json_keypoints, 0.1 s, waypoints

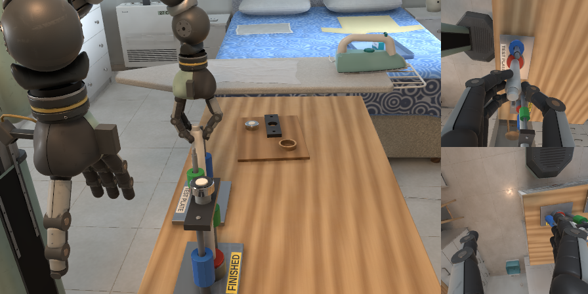R 433 -441 1161, 0 0 -100, 0 100 0, 126, tips 0 -75 145, 23 74 147, 0 74 147, -23 74 147. L 449 22 1054, -2 -5 -100, 100 7 -2, 22, tips 0 19 145, 23 -11 145, 0 -21 147, -23 -10 145. Base. Camera 699 -846 1494, -20 86 -47, 98 19 -6
{"right": {"points": [433.5, -441.1, 1280.5, 433.3, -513.8, 1160.4, 433.3, -367.7, 1160.7], "thumb": [0.0, -75.3, 145.1], "index": [23.0, 73.7, 146.7], "middle": [0.0, 73.7, 146.7], "ring": [-23.0, 73.7, 146.7]}, "left": {"points": [450.9, 27.8, 1173.9, 470.2, 23.5, 1053.7, 427.9, 20.7, 1054.4], "thumb": [0.0, 18.9, 145.4], "index": [23.0, -11.2, 144.7], "middle": [0.0, -21.2, 147.4], "ring": [-23.0, -10.3, 144.7]}, "base": [0.0, 0.0, 0.000]}

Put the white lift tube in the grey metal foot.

{"right": {"points": [433.8, -440.6, 1281.0, 433.7, -513.5, 1161.0, 433.7, -367.4, 1161.1], "index": [23.0, 73.6, 146.8], "middle": [0.0, 73.6, 146.8], "ring": [-23.0, 73.6, 146.8]}, "left": {"points": [451.6, 27.3, 1171.9, 463.4, 23.0, 1051.7, 434.7, 21.1, 1052.4], "index": [23.0, -11.0, 144.7], "ring": [-23.0, -9.8, 144.7]}, "base": [-0.4, 0.0, 0.001]}
